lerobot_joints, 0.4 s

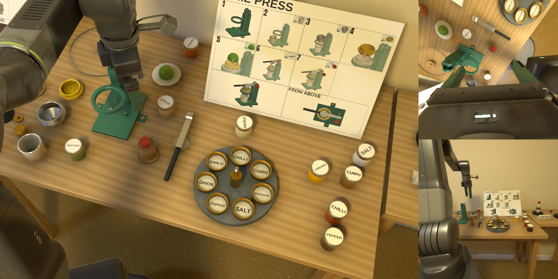R joints -69 21 83 0 77 69, 280 392 265, 0 0 -100, 0 -100 0, 110. Torso joints 481. Base. Camera 296 -162 957, 12 48 -87, 97 -26 0
{"j1.pos": -69.0, "j2.pos": 20.6, "j3.pos": 82.7, "j4.pos": 0.0, "j5.pos": 76.7, "j6.pos": 69.0, "grip.pos": 100, "t1.pos": 480.6, "forward.pos": 0.0, "left.pos": 0.0, "turn_left.pos": 0.0}

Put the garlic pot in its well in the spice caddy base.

{"j1.pos": -67.0, "j2.pos": 27.1, "j3.pos": 78.7, "j4.pos": -0.1, "j5.pos": 74.5, "j6.pos": 65.1, "grip.pos": 64, "t1.pos": 480.6, "forward.pos": 0.0, "left.pos": 0.0, "turn_left.pos": 0.0}
